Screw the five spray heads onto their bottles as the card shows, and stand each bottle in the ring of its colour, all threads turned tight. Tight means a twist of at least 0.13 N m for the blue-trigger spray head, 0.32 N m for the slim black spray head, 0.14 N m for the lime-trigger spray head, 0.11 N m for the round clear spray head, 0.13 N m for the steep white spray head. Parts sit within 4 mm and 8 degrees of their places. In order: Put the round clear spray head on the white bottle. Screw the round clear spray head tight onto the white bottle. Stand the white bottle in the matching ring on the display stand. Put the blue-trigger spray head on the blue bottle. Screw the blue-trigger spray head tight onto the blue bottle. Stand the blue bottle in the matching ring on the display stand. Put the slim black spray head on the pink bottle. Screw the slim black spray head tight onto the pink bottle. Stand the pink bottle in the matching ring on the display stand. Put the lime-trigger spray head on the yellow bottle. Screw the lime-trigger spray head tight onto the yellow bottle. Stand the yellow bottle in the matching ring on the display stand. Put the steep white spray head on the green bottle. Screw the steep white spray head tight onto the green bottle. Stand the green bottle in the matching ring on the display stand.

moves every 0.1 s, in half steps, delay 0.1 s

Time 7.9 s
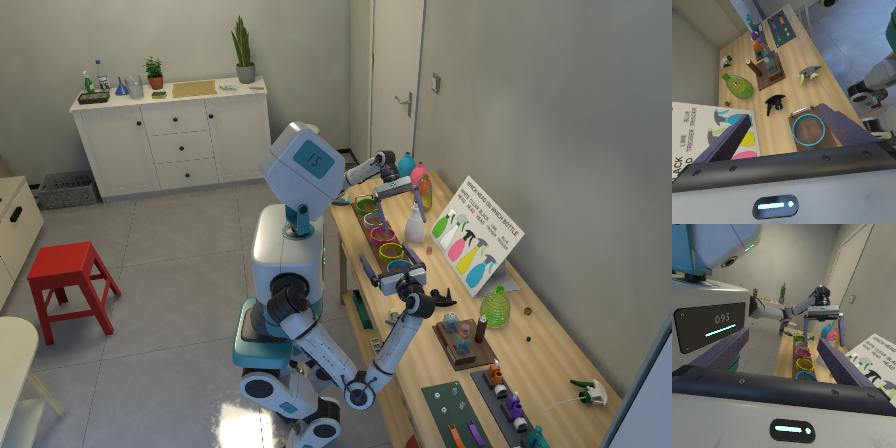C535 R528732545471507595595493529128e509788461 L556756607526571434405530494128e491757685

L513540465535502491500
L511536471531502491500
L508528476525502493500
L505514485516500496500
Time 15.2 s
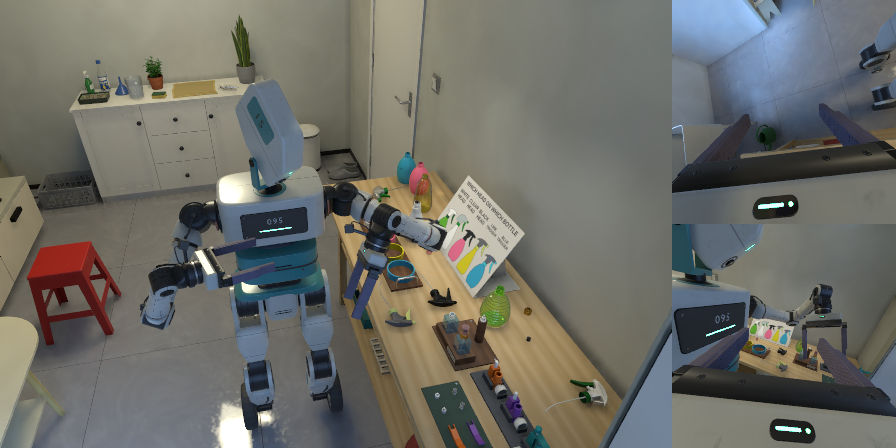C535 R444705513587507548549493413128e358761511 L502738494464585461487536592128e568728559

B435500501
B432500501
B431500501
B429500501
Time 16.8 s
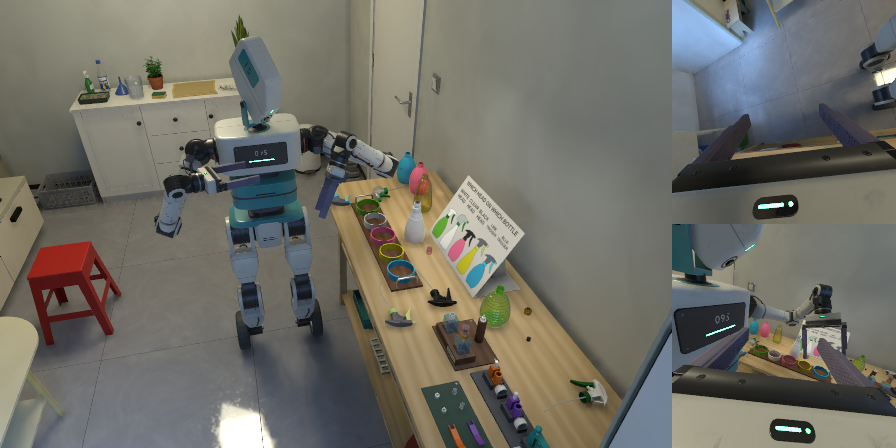C535 R419705630587507549549493413128e333761627 L477738611464585461486537592128e542728677

B452500500
L500500500 B458500501
B463500501
B468500500
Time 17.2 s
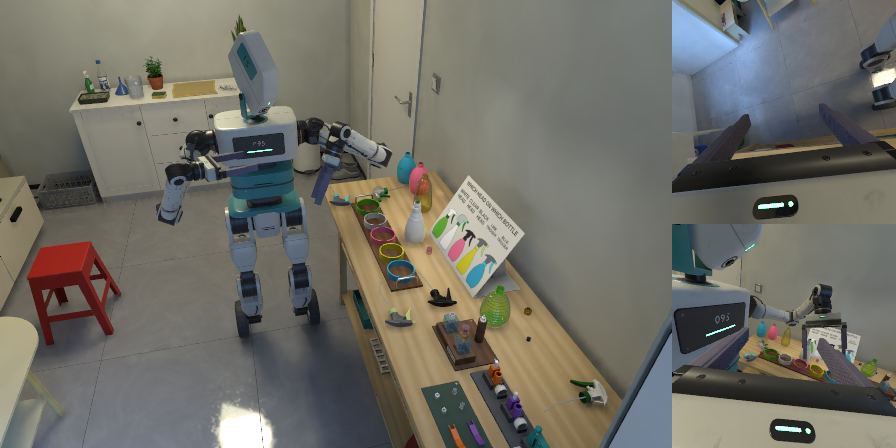C535 R414705650587507549550493413128e328761648 L473738631464585461486537592128e538728698

B474500500
B480500500
B486500500
B492500500
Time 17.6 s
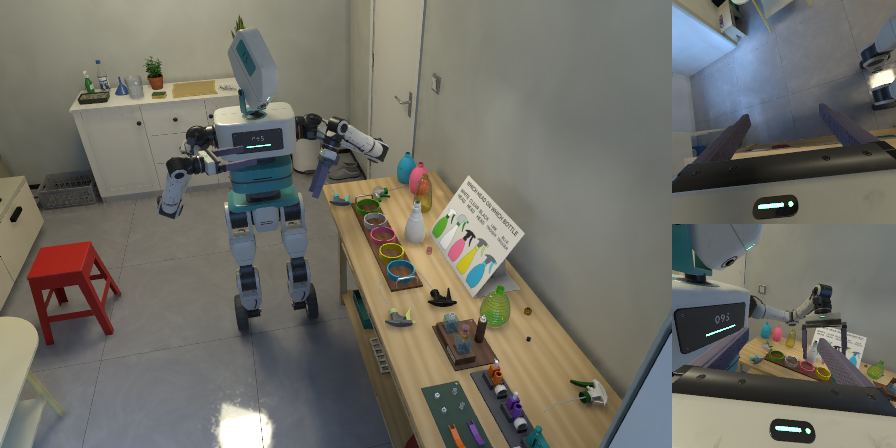C535 R412705660587507549550493413128e326761659 L471738641464585461486537592128e535728710

B497500501
B500500505
B500500512
B500500520
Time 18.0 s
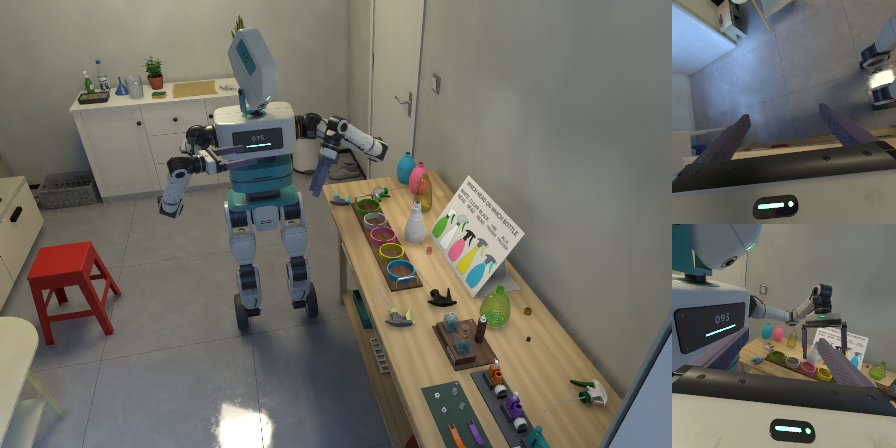C535 R412705661586507550550493414128e326761661 L471738643465585460485536592128e535728712

B501500528
L503500501 B501500535
R502500499 B501500542
B501500549
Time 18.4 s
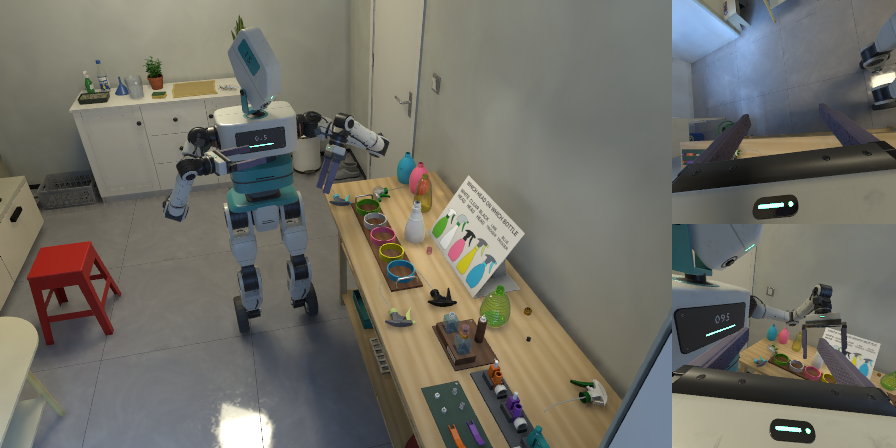C535 R420705662581507558558493419128e333761654 L481738649468585457476536590128e537728723

B501500555
R502500499 B502500560
L501500502 B502500565
B502500570
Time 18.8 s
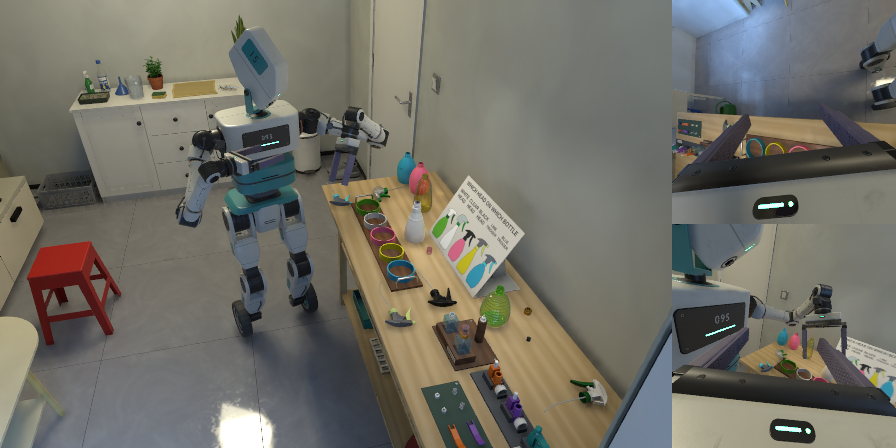C535 R434705665570507571571493430128e349761643 L496738664476585453461537585128e539728744

B502500574
B502500577
B502500579
B502500581
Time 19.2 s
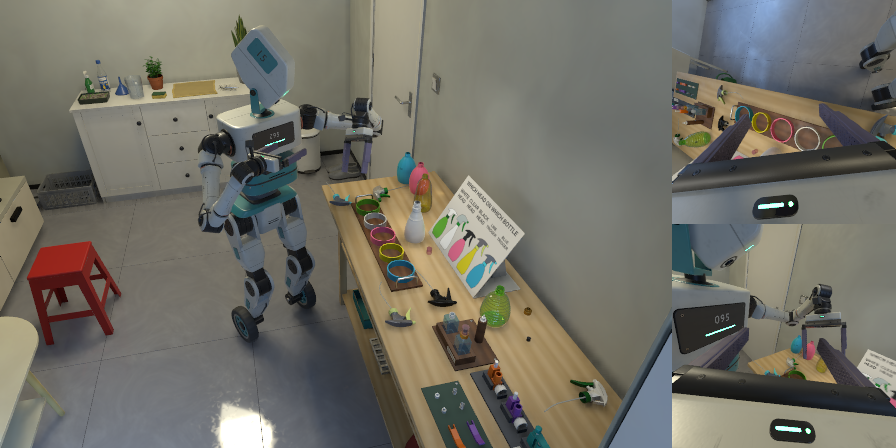C535 R452705673552507585585493448128e373761632 L512738686488585448443537574128e536728774

B502500582
B503500583
R500500500500500500500 B503500583
B502501581
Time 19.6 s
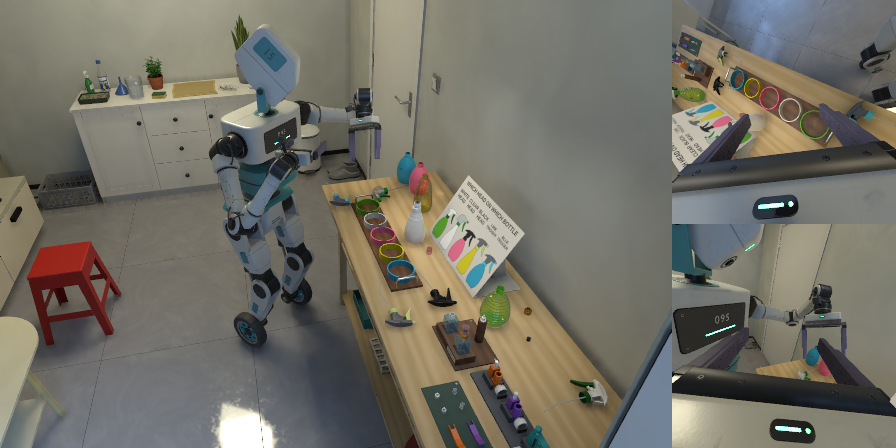C535 R468705686529507595596493471128e402761627 L524738714501585447426537557128e524728804

B502501579
B502500577
R500500500 B502500574
B502500569
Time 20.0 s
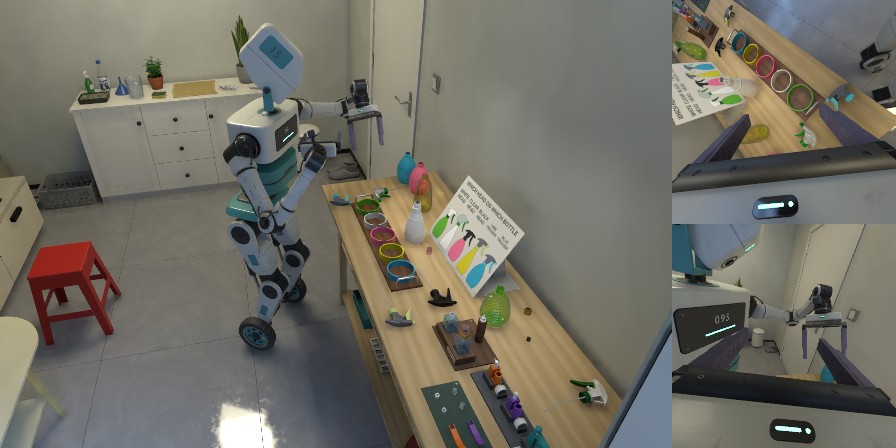C535 R481705703505507600600493495128e431761629 L528738742514585449415537538128e507728831

B502500565
B502500560
B502500554
R499500498 B501500548
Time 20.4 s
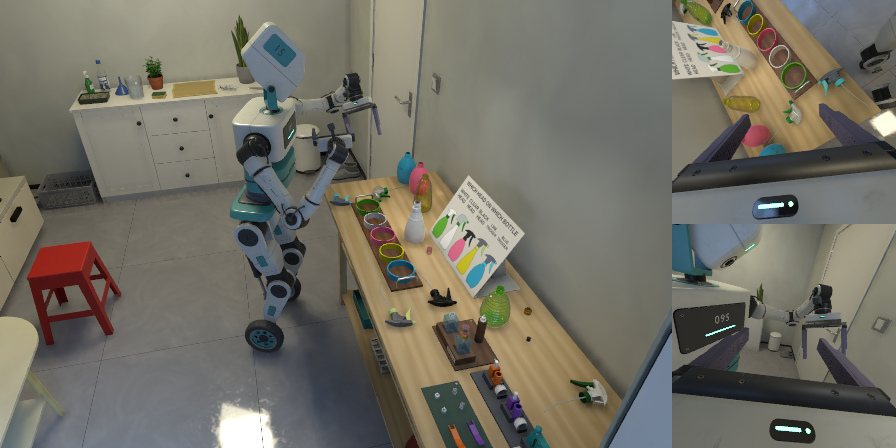C535 R488705717486507599599493515128e454761636 L526738765523585452409537521128e487729849

B501500542
L499500498 B501500535
L501500497 B501500528
B500500520
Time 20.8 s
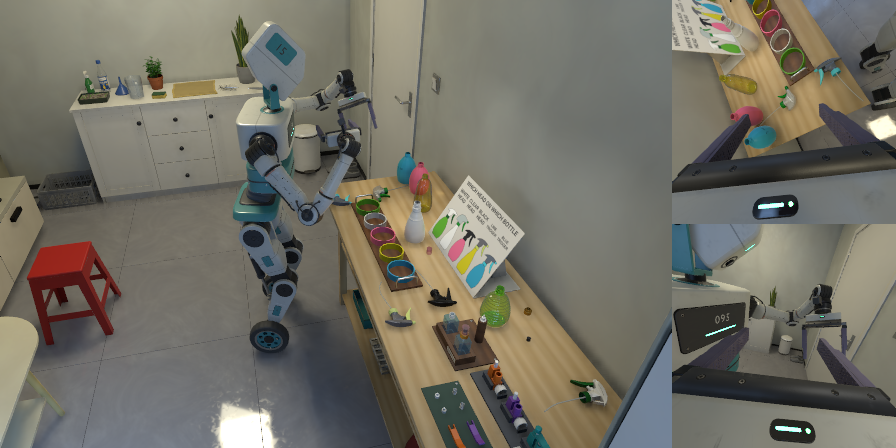C535 R490705727474507596596493526128e467761643 L523738779529585455407537509128e473729858

B500500512
R499500498 L499500498
hold
hold
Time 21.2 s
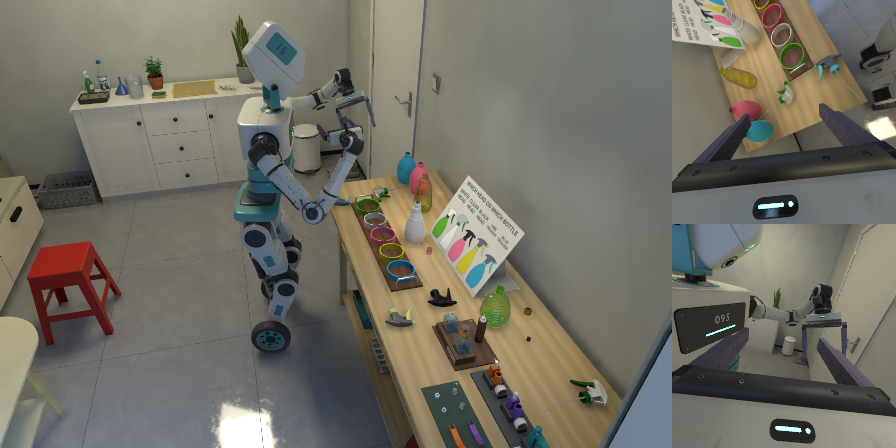C535 R491705729471507596595493529128e471761645 L522738783530585456407537507128e469728861

hold
hold
R518520485497512503480 L509518490506512500460
R538540469493526505500 L521536482515522499460
R548548457490532508500 L527544475518528498460
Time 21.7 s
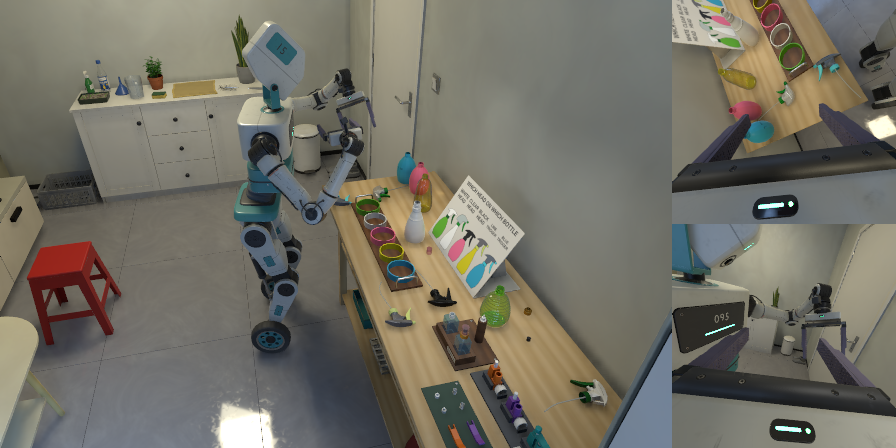C535 R492706728475508596596494526128e470762644 L522740782529585457408537511128e470729859

R550550456490534508500 L528544477518530498460
R549552459490534508500 L529546479518530498460
R548552457490534508500 L529546479518530498462
R549552454490534508500 L528546477518528498500
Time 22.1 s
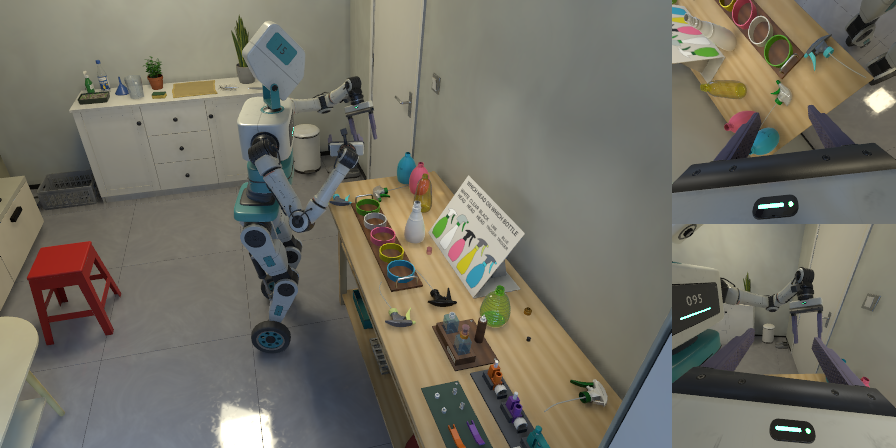C535 R503717719499514599600501501108e458765635 L529750777521591463413534536088e478730852

R549552454489532506500 L528546477518528498500
R550552456488532507500 L528546477518530498500
R549552454490534508500e458506485 L529546479518530498500
R549552453490534508500 L529546479518530498500
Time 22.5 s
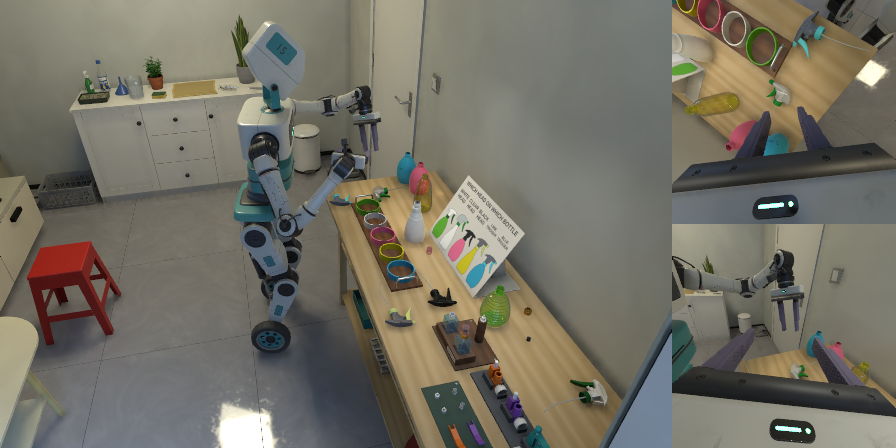C535 R514729709522522595597505476108e447766629 L535760772514595472424528559050e484731843

R549552453490534508500 L529544479518530496500
R549552453490534508500 L530544478518528496500
R547554453490534508500 L530544478518528498500
R546552451490534508500 L530544478518530498500
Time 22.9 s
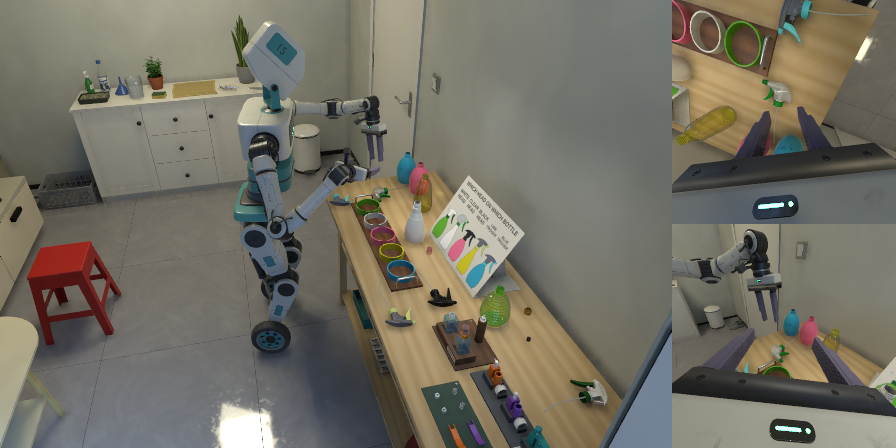C535 R524740699544530584587508452108e438767626 L541770767511598483440520578050e490731833

R547552449490534508500 L530544478518530498500
R546552449490534508500 L530544478518530496500
R546554449490534508500e486504503 L529544479518530496500
R546552449488534507500e491508505 L525538482516526496500
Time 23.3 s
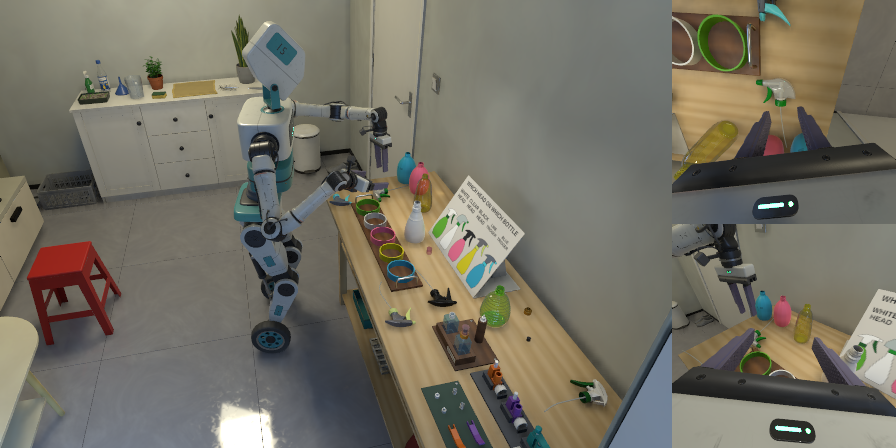C535 R535752688562539568571509430108e433767624 L548780762509599494460509591050e494730822

R546552449488536509500 L522530486514520497500
R543552448490536508500 L514518491508512499500
R543550448490534508500
R543552448490534508500
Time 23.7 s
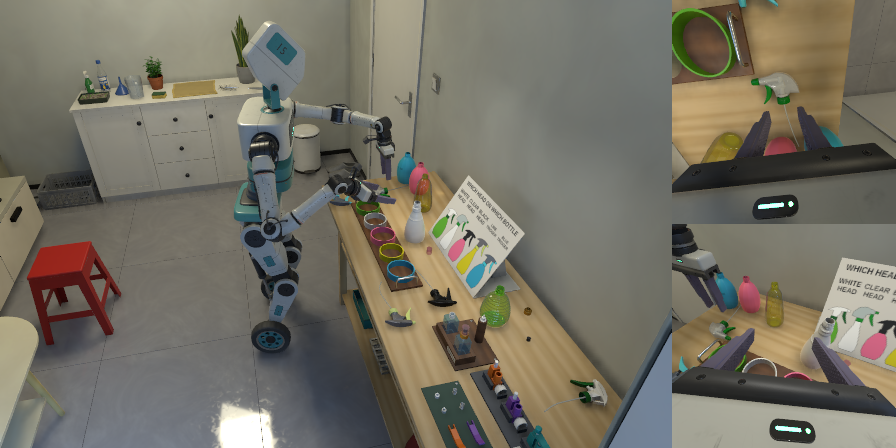C535 R545763677574548547550506414108e432768626 L552787759510599503475500597050e496729813

R541550449489534506500
R536544453491530505500
R529536462491524505500
R515522477495514504500
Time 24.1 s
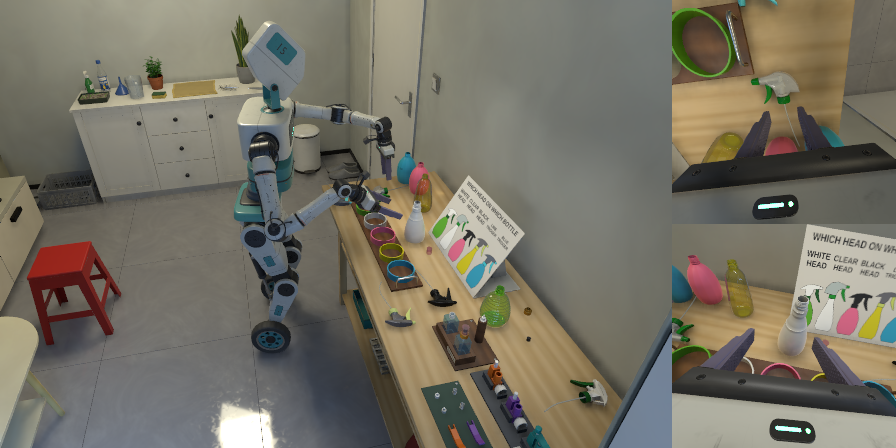C535 R554774666580554524528502404108e435771630 L552787759510599503475500597050e496729813

hold
hold
hold
hold
R529520502 L501524502
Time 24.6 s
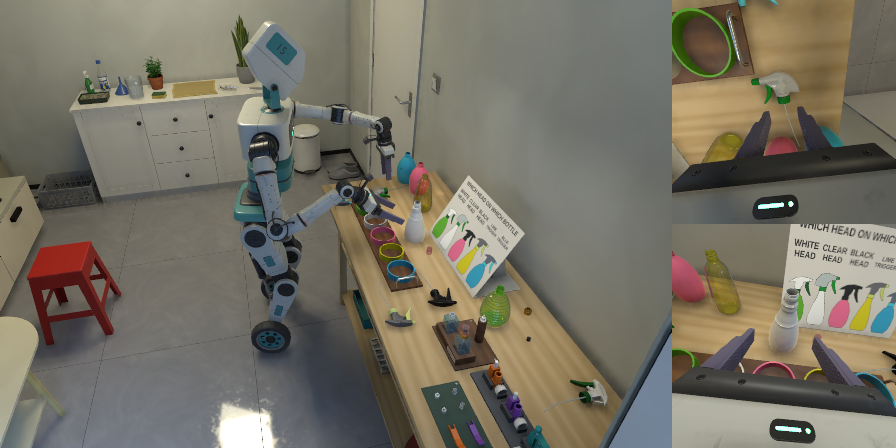C535 R556776663581556518522500402108e437772631 L552787759510599503475500597050e496729813

R556540507 L503548503499498498500
R570550511500502500500 L505564502
R572550512 L503564501
R566546512 L500556500
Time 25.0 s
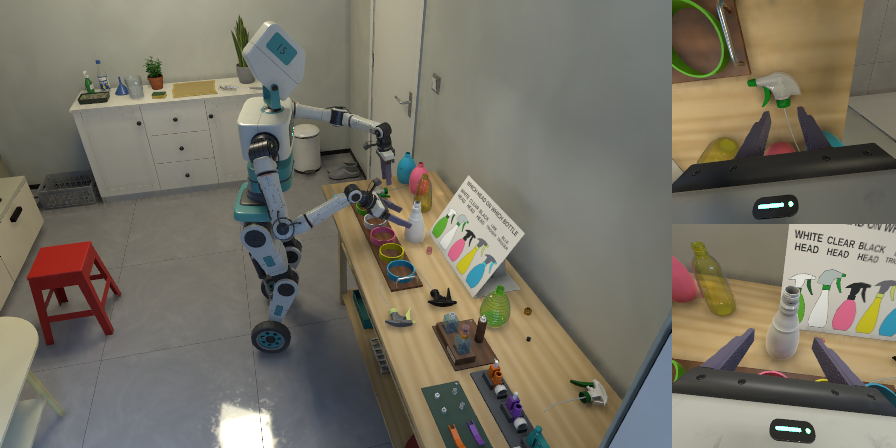C535 R565784664581556518521500402108e443774636 L553795760511599503474500597050e495733813

R560540512 L500546500
R548532510 L500536500
R537524508 L500530500
R520514503 L500518500
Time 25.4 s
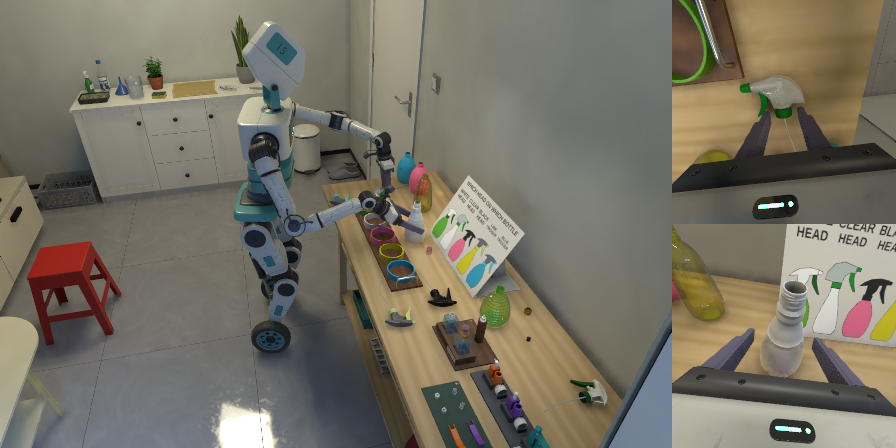C535 R578793667581556518521500402108e452774643 L553806760511599503474500597050e494738813

hold
hold
R500498500500500500495 L498498501500500500495
hold
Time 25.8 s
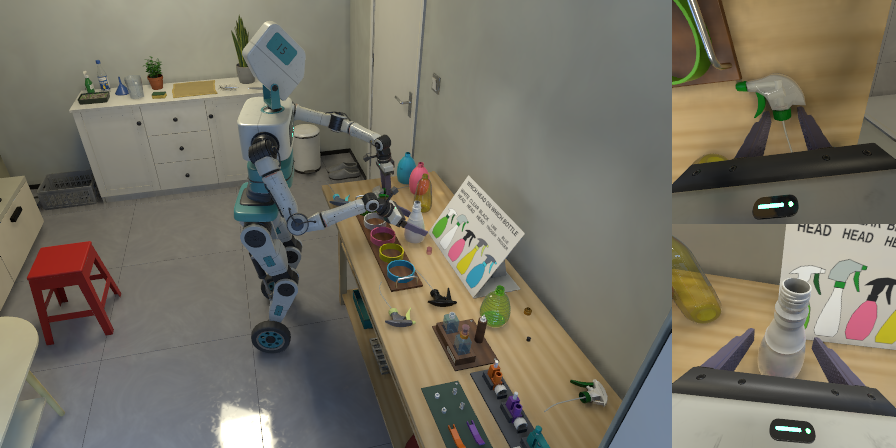C535 R581794667581556518521500402108e454774644 L553808760511599503474500597050e494739812

R501500502500500500495 L500500500500500500495
R498500501500500500495
hold
R500500500500500500495 L500500500500500500495
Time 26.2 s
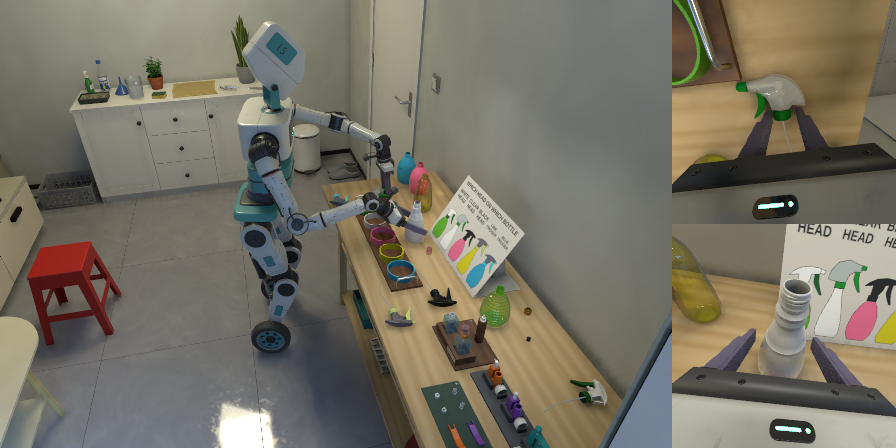C535 R581794668581556518521500402103e454774644 L553808760511599503474500597045e494739812

hold
R500500500500500500495 L500500500500500500495
hold
R500500500500500500495 L500500500500500500495
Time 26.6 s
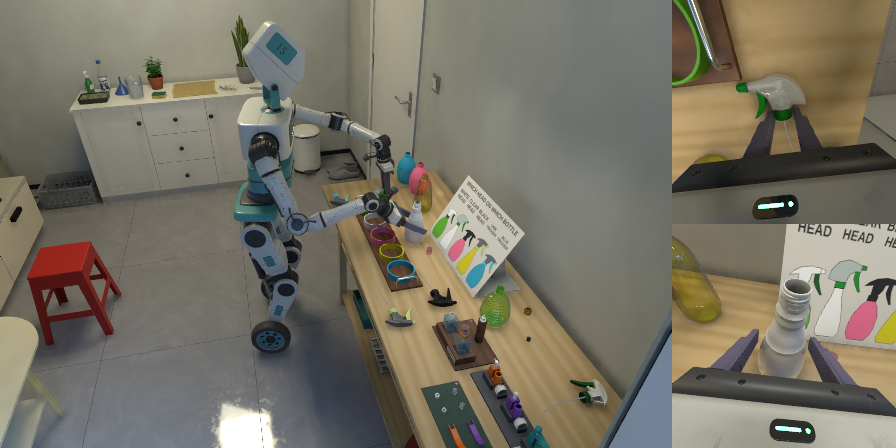C535 R581794668581556518521500402093e454774644 L553808760511599503474500597035e494739812

hold
R500500500500500500495 L500500500500500500495
hold
R500500500500500500495 L500500500500500500495
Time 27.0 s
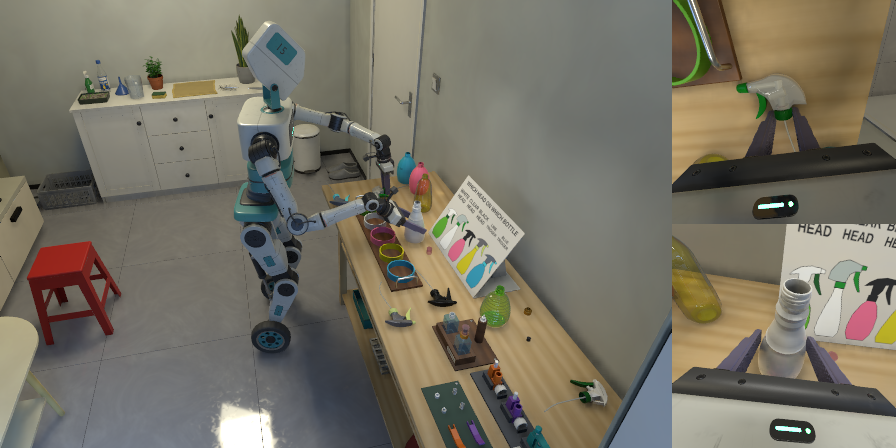C535 R581794668581556518521500402083e454774644 L553808760511599503474500597031e494739812

L500500500500500500504
R500500500500500500495
hold
R500500500500500500495
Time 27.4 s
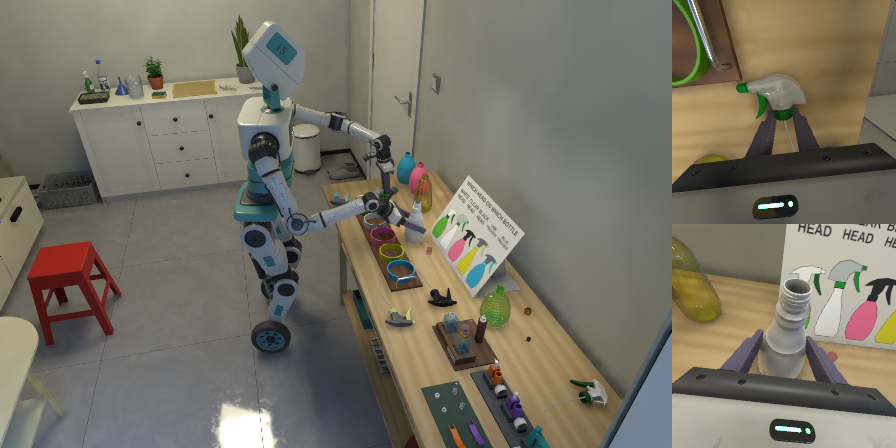C535 R581794668581556518521500402076e454774644 L553808760511599503474500597031e494739812

hold
R500500500500500500495
R500500500500500500504
hold
R500500500500500500504
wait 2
R500470500 L500466500
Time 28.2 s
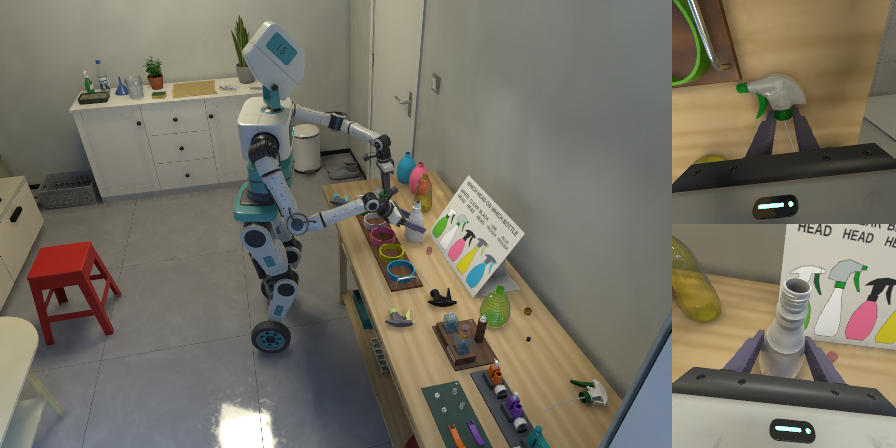C535 R581794668581556518521500402072e454774644 L553808760511599503474500597031e494739812

R498442507500498500500 L499432498e508476504
R489438534500490500500 L497412492497496497500e507472508
R478452563500482500500 L494408483494492494500
R470468587500476500500 L488400472490486489500
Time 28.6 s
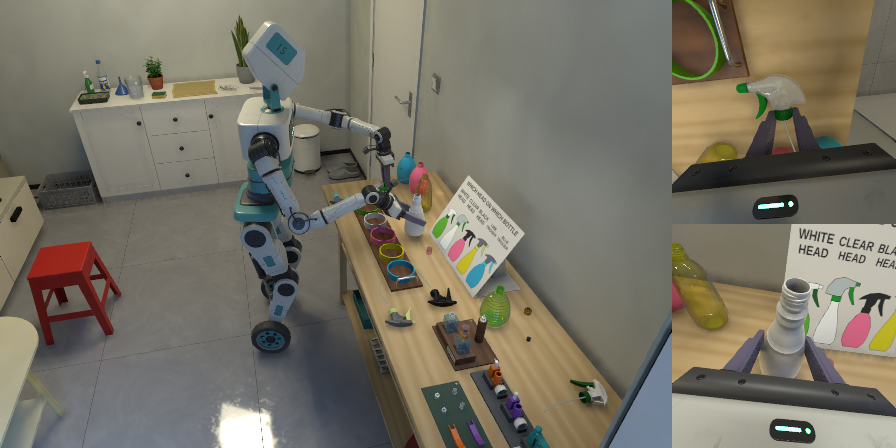C535 R580785671580556520524500403072e456772643 L553796759512599502473502596031e495735814

R467480601500472500500e505506513 L483400466486482486500
R465486608500470500500e507508519 L480402463482478485500
R463486609500470500500 L478406468478476487500
R462486607500470500500 L475424484474476492500
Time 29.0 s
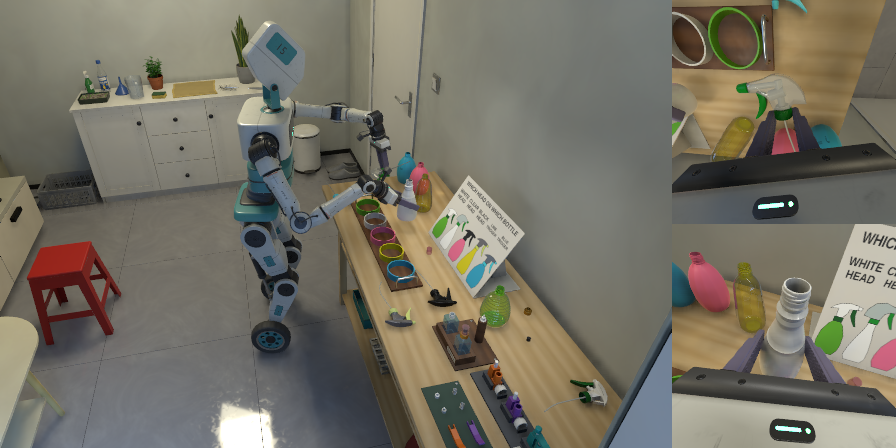C535 R573780692575556535543500409072e457773645 L549774752523597494462515591031e495729817

R462486607500470500500 L470446500471478498500
R462488607500470500500 L471468519471478502500
R463486605500470500500 L469486532471480508500
R463486605500470500500 L470502541468482512500
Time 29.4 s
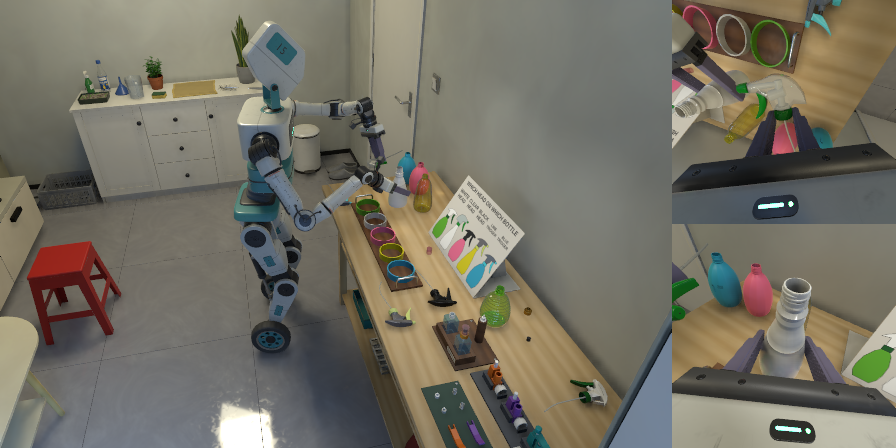C535 R565777715565556551562499421072e461773649 L543761751529593479447534578031e493729827

R462486605501470502500e526500537 L470512545469484513500e449548572
R462486605503470501500 L469514550469484513500
R461486604502472499500 L470512551469484513500
R461486604500472500500 L471508549471484513500
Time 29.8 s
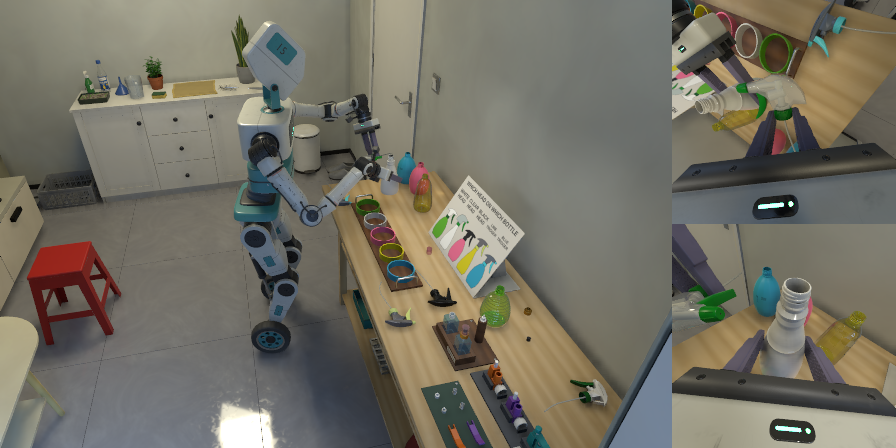C535 R556774738552556564578500437072e467772657 L536763761525588460435545561031e482738843

R461486599500472500500 L472500546470482511500
R470488581500476500500 L474490546469480509500
R477492559500482500500 L475482543471478508500
R488496532 L476472540472478506500
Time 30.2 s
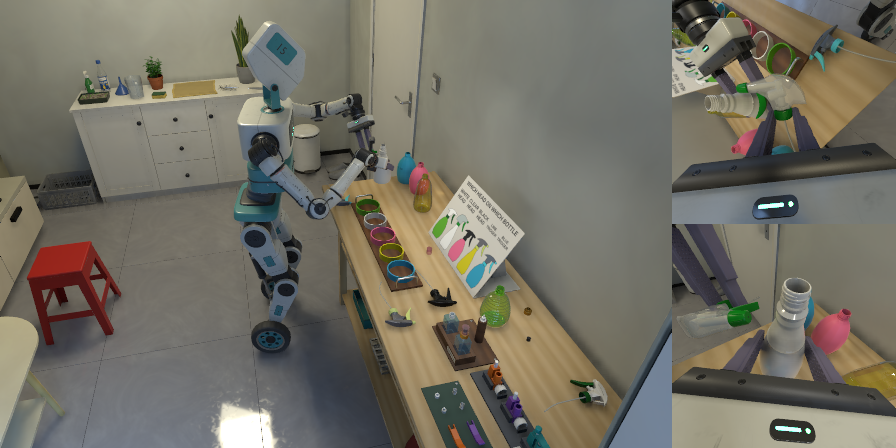C535 R548771759538556573589500454072e473769666 L530763772525579444424552539031e466743857

R495498510 L478464538474478505500
L482460532476478504500
L487462524482480502500
L494478513490488502500
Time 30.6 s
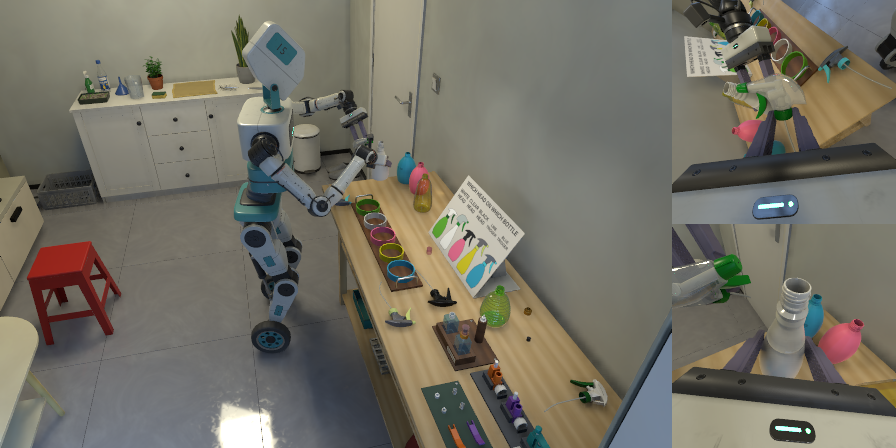C535 R547770763536556575590500457072e474769668 L525755780533568435417554515031e451740868

L497492503
hold
hold
B499500501
B491500511
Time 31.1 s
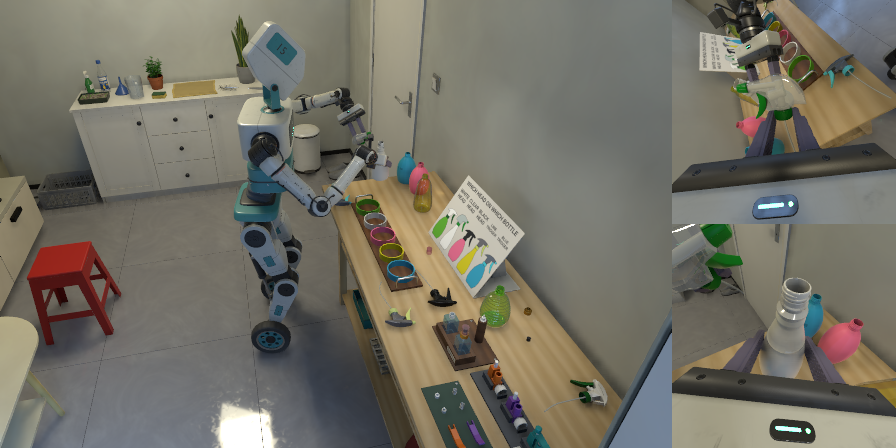C535 R547771763536556575590500457072e474769668 L524752782536565433416554508031e447738870

B478499528
L495498504499500498500 B465499545
R495494504 B456498554
R497498503 B456498555
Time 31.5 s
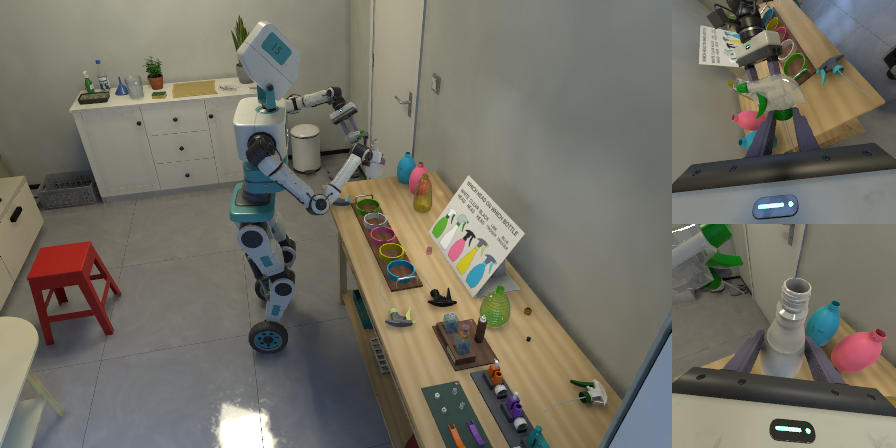C535 R536771773530556577593500464072e471769673 L513753790541565436416554502031e428738872

B463498547
B475499531
R504502499501498502500 B491500514
R505502496 L506502498 B508500512
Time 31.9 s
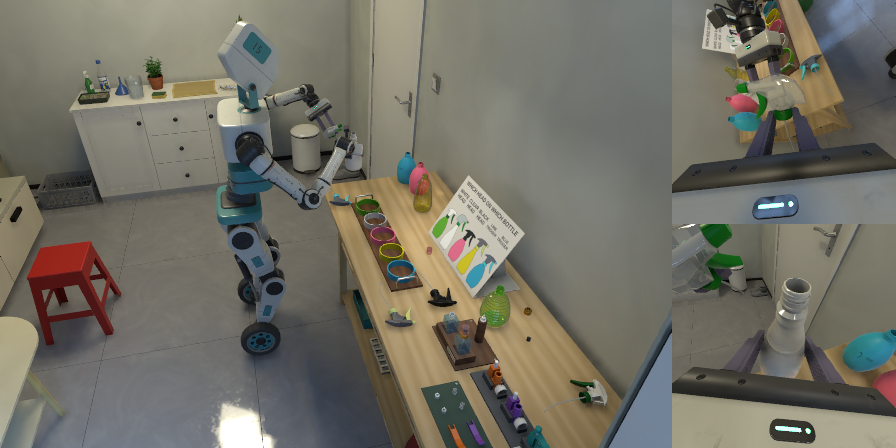C535 R513770790519556580597499477072e464769681 L488752803550565443417555489031e393738873

B522500525
R503504503 B533501543
L499502504 B541502557
B545503564
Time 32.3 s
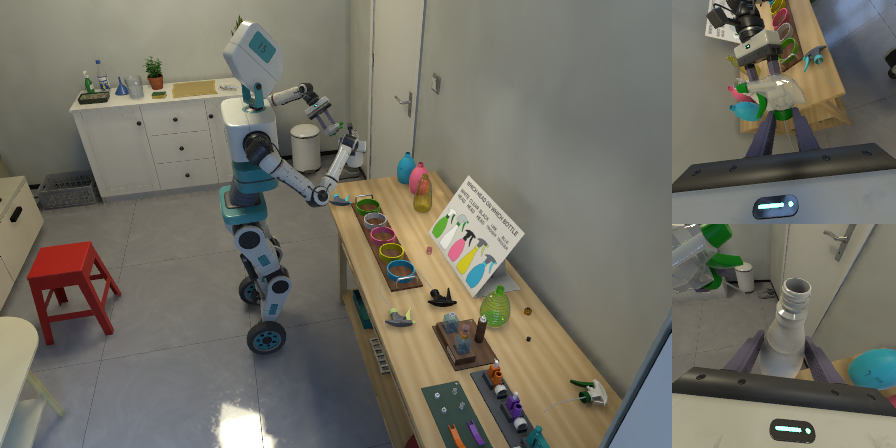C535 R517770801512556582599500486072e476769689 L491752813554565447418554483031e391738875

B544503563
B540502556
B531501545
B520501529
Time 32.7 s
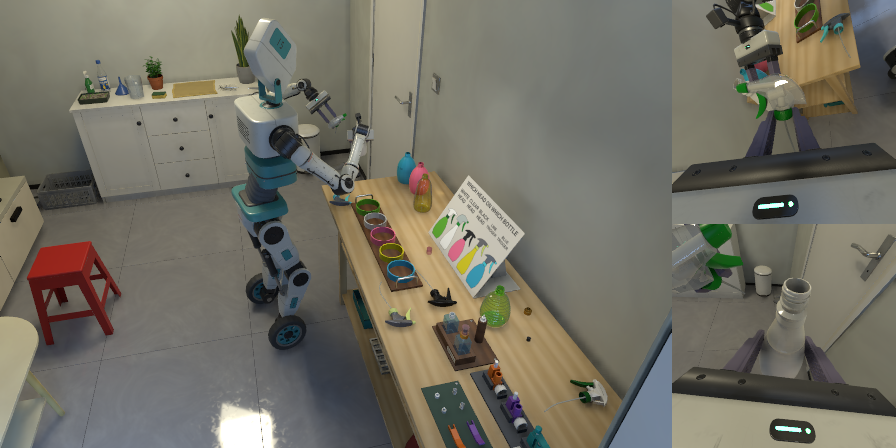C535 R521771831496556583600500504072e501769713 L493753838563565457422554468031e383738880

L499498496
R501496496 B500500492
B498500477
L503500497 B498500465
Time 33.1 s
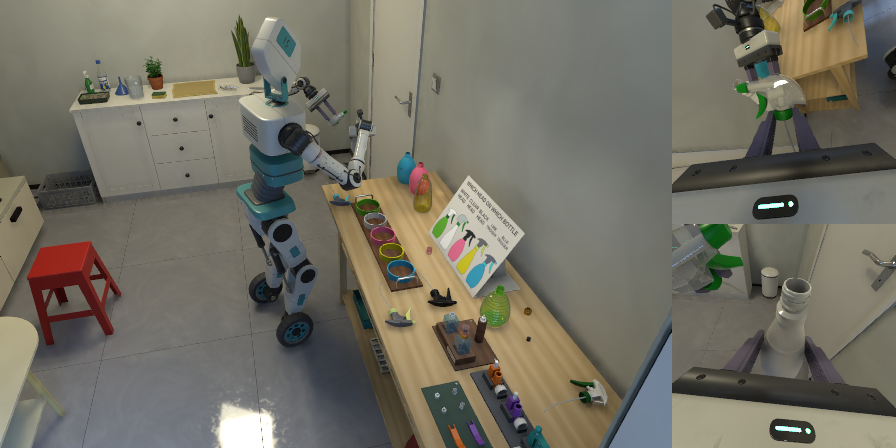C535 R522770839493556582600500509072e507769720 L494753844564565460424554465031e382738881

R502502499 B499500453
B500500443
R501500497 L502498499 B500500435
R501500497500502500500 B499500430
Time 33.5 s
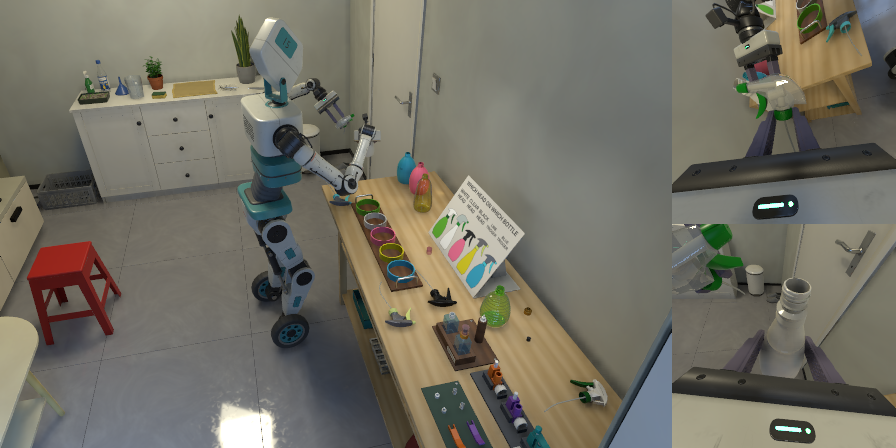C535 R533770822504556583600500495072e502769707 L505753831558565452420554476031e400739884

L499500498 B499500427
B499500427
L500500500 B499500429
B499500435
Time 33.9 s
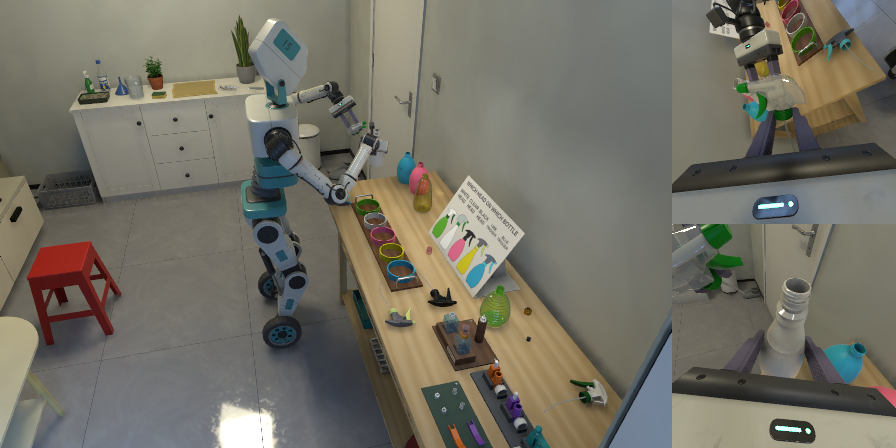C535 R545770794523556580596500472072e490769688 L521752809546565440416554494031e430739883

B499500444
B499500454
B500500465
R499500503 L499500503 B500500479
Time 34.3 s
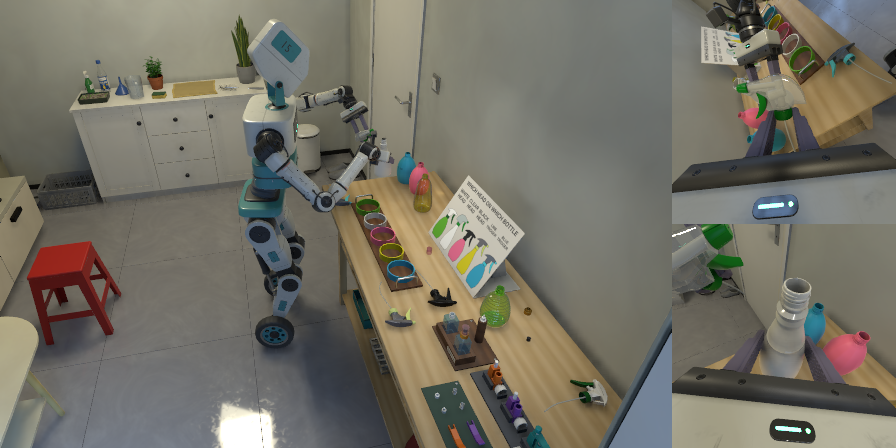C535 R551770770536556574590500456072e477769675 L529753789535565433416554509031e452739878

Re498504507 B500500492
R499500504
L499498503
hold
